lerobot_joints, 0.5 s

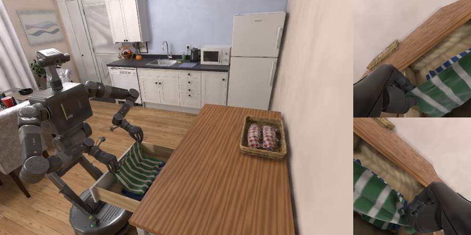R joints 62 39 -105 125 -6 -88 103, 404 -107 868, 34 0 -94, 94 -2 34, 0, tips 15 37 125, 22 50 126, 4 48 126, -12 47 122, -28 49 110. L joints 52 52 -92 130 -7 -78 92, 407 158 885, 34 -1 -94, -94 2 -34, 0, tips 14 -41 124, 23 -50 126, 5 -49 126, -12 -47 122, -28 -49 109. Torso joints 345. Base. Camera 1111 -766 1674, -35 81 -48, 93 37 -6
{"right_j1.pos": 61.6, "right_j2.pos": 38.9, "right_j3.pos": -105.5, "right_j4.pos": 125.5, "right_j5.pos": -5.6, "right_j6.pos": -87.5, "right_j7.pos": 103.2, "right_grip.pos": 0, "right_thumb_x.pos": 14.9, "right_thumb_y.pos": 37.3, "right_thumb_z.pos": 124.8, "right_index_x.pos": 21.9, "right_index_y.pos": 50.2, "right_index_z.pos": 125.6, "right_middle_x.pos": 4.1, "right_middle_y.pos": 47.9, "right_middle_z.pos": 126.2, "right_ring_x.pos": -12.4, "right_ring_y.pos": 47.1, "right_ring_z.pos": 121.6, "right_little_x.pos": -27.8, "right_little_y.pos": 49.0, "right_little_z.pos": 109.7, "left_j1.pos": 52.3, "left_j2.pos": 51.7, "left_j3.pos": -92.2, "left_j4.pos": 130.0, "left_j5.pos": -7.3, "left_j6.pos": -77.7, "left_j7.pos": 92.3, "left_grip.pos": 0, "left_thumb_x.pos": 14.5, "left_thumb_y.pos": -41.4, "left_thumb_z.pos": 124.4, "left_index_x.pos": 22.5, "left_index_y.pos": -50.3, "left_index_z.pos": 125.7, "left_middle_x.pos": 4.5, "left_middle_y.pos": -49.0, "left_middle_z.pos": 126.0, "left_ring_x.pos": -12.5, "left_ring_y.pos": -46.6, "left_ring_z.pos": 122.0, "left_little_x.pos": -27.9, "left_little_y.pos": -49.0, "left_little_z.pos": 108.8, "t1.pos": 344.9, "forward.pos": 0.0, "left.pos": 0.0, "turn_left.pos": 0.0}

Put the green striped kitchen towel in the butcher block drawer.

{"right_j1.pos": 59.0, "right_j2.pos": 38.1, "right_j3.pos": -107.5, "right_j4.pos": 123.0, "right_j5.pos": -9.3, "right_j6.pos": -86.7, "right_j7.pos": 105.2, "right_grip.pos": 0, "right_thumb_x.pos": 17.3, "right_thumb_y.pos": 57.1, "right_thumb_z.pos": 117.4, "right_index_x.pos": 20.2, "right_index_y.pos": 39.9, "right_index_z.pos": 121.5, "right_middle_x.pos": 4.6, "right_middle_y.pos": 41.9, "right_middle_z.pos": 123.0, "right_ring_x.pos": -12.4, "right_ring_y.pos": 47.8, "right_ring_z.pos": 121.6, "right_little_x.pos": -27.8, "right_little_y.pos": 49.0, "right_little_z.pos": 109.7, "left_j1.pos": 49.3, "left_j2.pos": 51.0, "left_j3.pos": -93.3, "left_j4.pos": 127.8, "left_j5.pos": -11.4, "left_j6.pos": -76.5, "left_j7.pos": 94.1, "left_grip.pos": 0, "left_thumb_x.pos": 16.5, "left_thumb_y.pos": -60.5, "left_thumb_z.pos": 116.7, "left_index_x.pos": 19.6, "left_index_y.pos": -39.9, "left_index_z.pos": 121.4, "left_middle_x.pos": 4.9, "left_middle_y.pos": -42.6, "left_middle_z.pos": 122.7, "left_ring_x.pos": -12.5, "left_ring_y.pos": -46.6, "left_ring_z.pos": 122.0, "left_little_x.pos": -27.7, "left_little_y.pos": -48.9, "left_little_z.pos": 108.7, "t1.pos": 344.1, "forward.pos": 0.0, "left.pos": 0.0, "turn_left.pos": 0.0}
